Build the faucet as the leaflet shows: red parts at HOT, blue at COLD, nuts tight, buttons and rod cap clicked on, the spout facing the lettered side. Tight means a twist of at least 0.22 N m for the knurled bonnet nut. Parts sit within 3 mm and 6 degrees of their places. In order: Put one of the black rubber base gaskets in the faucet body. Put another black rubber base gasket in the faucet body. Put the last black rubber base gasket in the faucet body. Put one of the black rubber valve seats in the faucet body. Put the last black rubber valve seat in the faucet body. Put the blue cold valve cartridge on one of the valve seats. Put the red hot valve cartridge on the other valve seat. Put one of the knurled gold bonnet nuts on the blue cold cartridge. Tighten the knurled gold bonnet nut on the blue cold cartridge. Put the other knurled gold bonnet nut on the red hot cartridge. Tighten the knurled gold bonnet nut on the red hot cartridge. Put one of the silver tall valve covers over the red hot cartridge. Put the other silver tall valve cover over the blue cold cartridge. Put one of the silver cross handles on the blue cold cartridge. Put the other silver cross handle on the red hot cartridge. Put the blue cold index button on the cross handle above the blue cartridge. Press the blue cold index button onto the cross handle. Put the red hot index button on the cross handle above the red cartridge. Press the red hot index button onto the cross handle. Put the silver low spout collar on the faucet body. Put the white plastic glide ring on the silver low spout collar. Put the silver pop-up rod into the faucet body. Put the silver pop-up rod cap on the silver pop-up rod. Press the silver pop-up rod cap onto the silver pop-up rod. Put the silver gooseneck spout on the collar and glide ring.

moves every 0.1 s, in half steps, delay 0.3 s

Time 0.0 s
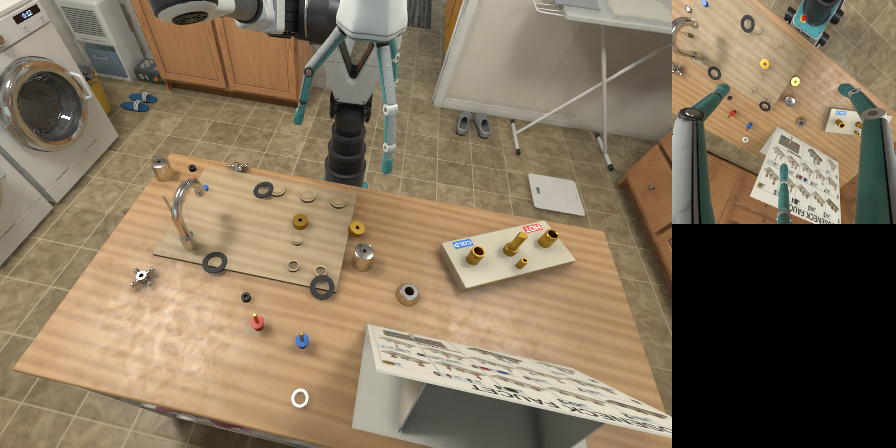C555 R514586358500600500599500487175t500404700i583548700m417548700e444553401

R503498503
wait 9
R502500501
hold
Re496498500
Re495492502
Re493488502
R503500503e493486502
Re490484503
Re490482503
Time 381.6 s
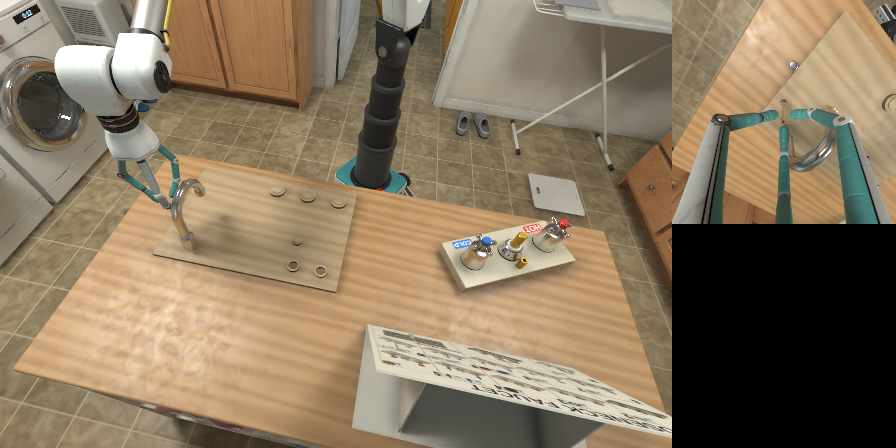C555 R413649370500600500600500497019t500484699i514508699m486508700e437548457

Rt500505500i496498500m505498500
Rt500505500i496498500m505498500
Rt500505500i496497500m504498500
Rt500501499i499499499m501499499
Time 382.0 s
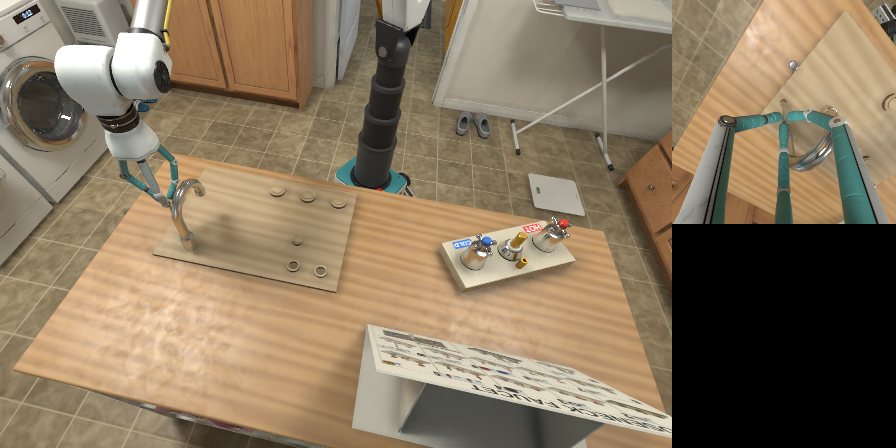C555 R413649370500600500600500497007t500491699i509505699m491505700e437548457

R504494501t500505498i493496497m506496497
R504492501t500508496i489493495m511493495
R504484501m511494496
R503476503
R504464501
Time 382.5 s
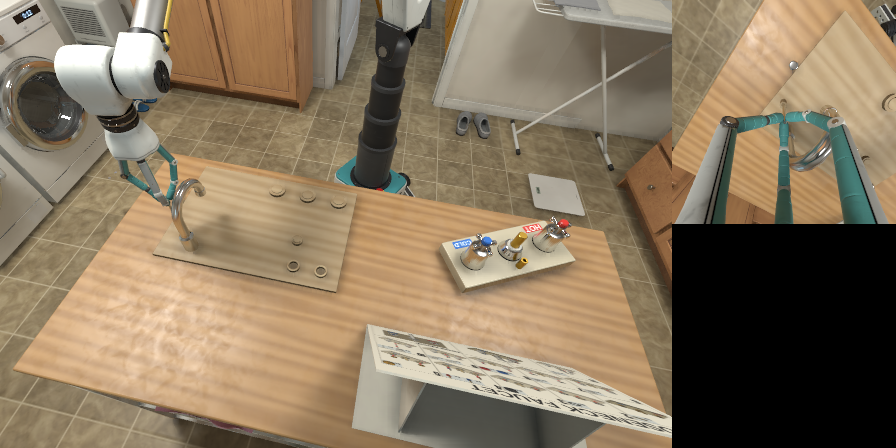C555 R413648370500600500600500497003t500493699i508505699m494503699e437548457

R504456501
R504452501
R504454501
R501466503
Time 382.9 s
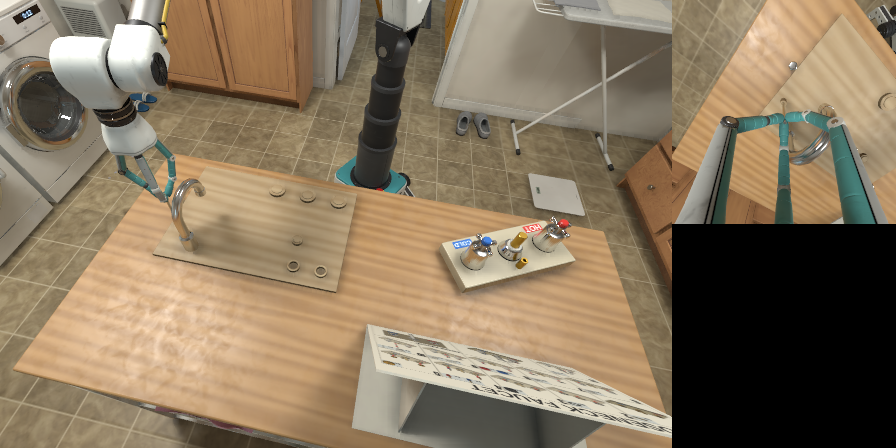C555 R413645370500600500600500497001t500494699i507504699m494503699e437547458

hold
hold
hold
hold
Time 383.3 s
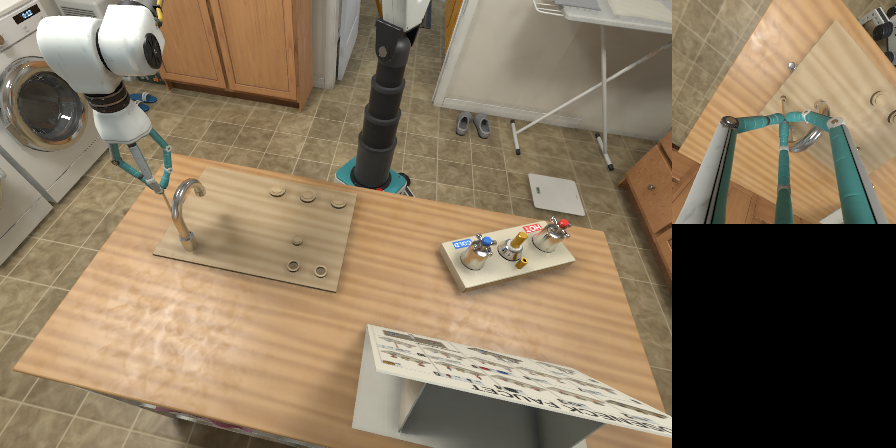C555 R413638371500600500600500497001t500494699i507504699m494503699e437545459

R506488479
R507482453
R510482414
R518486387
R547488379
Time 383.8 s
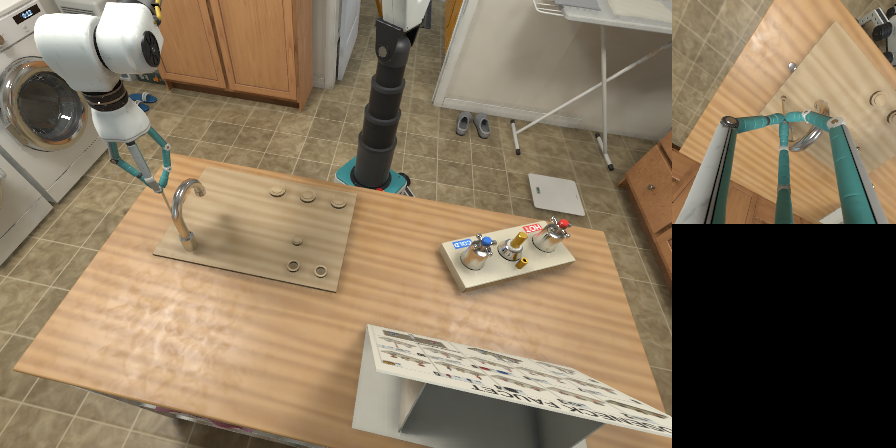C555 R413638370500600500600500497001t500494699i507504699m494503699e437544459

R580488393
R613484430
R635482466500500500500
R647480490
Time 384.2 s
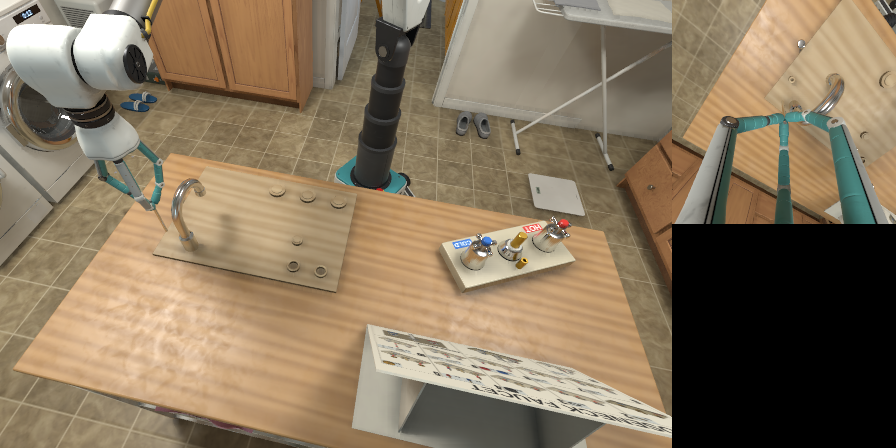C555 R415636354501600500600499497001t500494699i507504699m494503699e443548443

R652478501e502504494
R654480501i489494495m511496495
R656482502499500497500
R654482501
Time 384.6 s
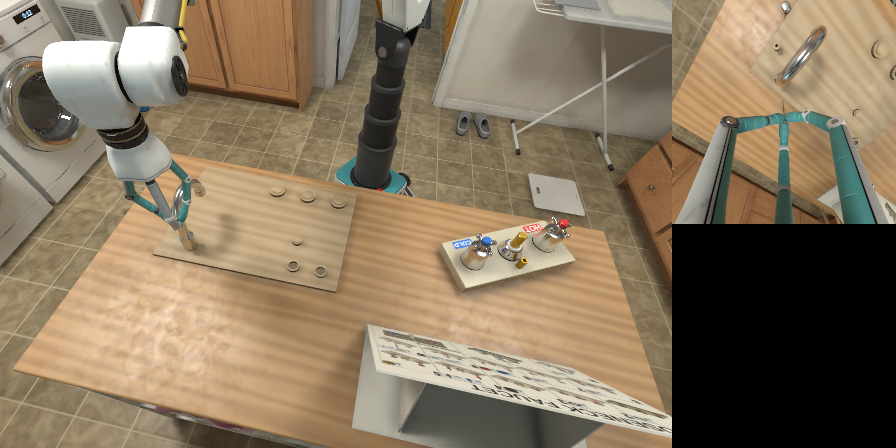C555 R434634345500600500600500497001t500494699i507504699m494503699e446548437

R653482503
R651482502
R651480502
R654480501
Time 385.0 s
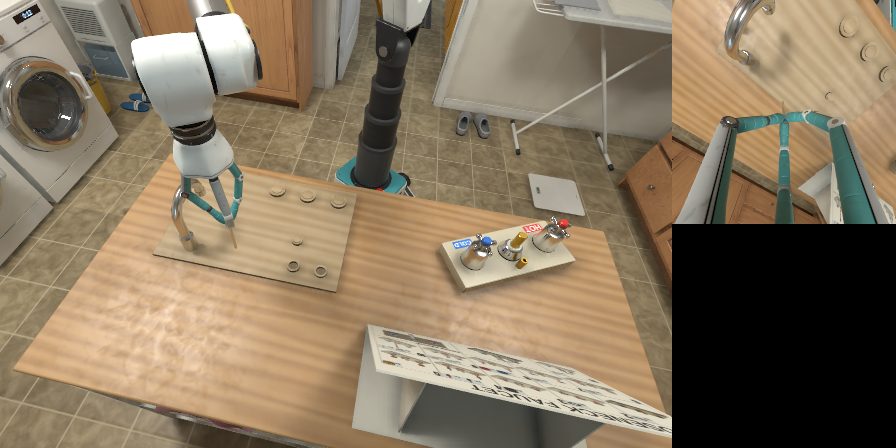C555 R458631344501600500600499497001t500494699i507505699m495504699e446548437

R653480503501500498500
R653482503
R651482502500500496500
R651482502
